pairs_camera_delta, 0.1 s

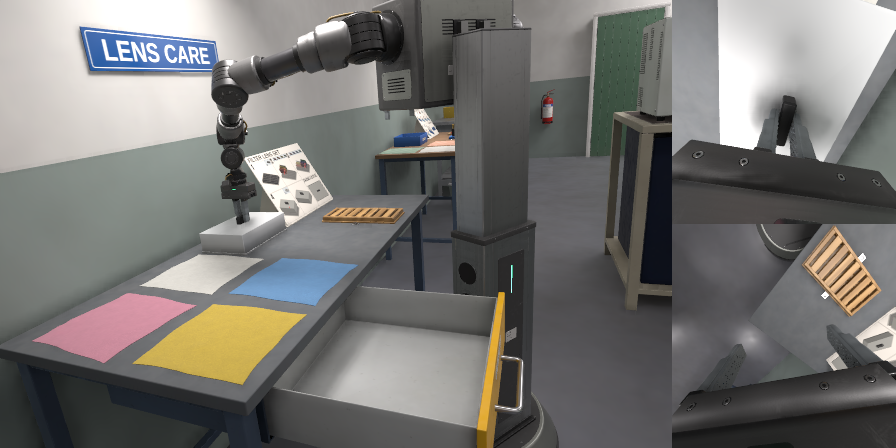R 245 -420 1692, 10 95 28, -85 23 -47, 110. L -317 -20 1499, 10 96 27, -92 -2 40, 16. Base. Camera 1288, -10 -96 -28

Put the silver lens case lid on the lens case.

R: position x=-1 y=+0 z=+1 rotation rx=+0.0 ry=+0.0 rz=-0.1 | L: position x=+1 y=+5 z=+2 grip=-16 | base forward=+0 left=+0 turn_left=+0.0
